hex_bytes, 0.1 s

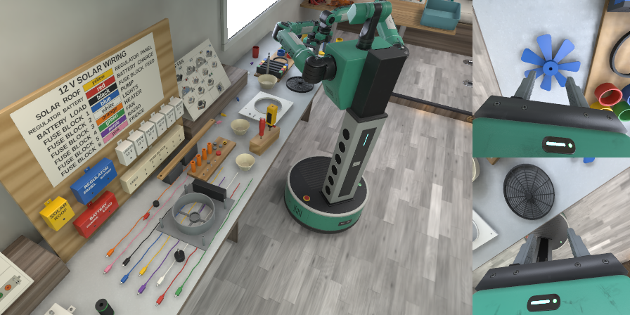R 538 916 1882, 0 100 0, 79 0 61, 58. L 530 1067 2123, -1 100 -1, -79 0 61, 56. Base. Camera 1160, 1 70 71, 100 -1 0

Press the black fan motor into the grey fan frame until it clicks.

80080080080080080078F8007FF8508008008007DB800800800
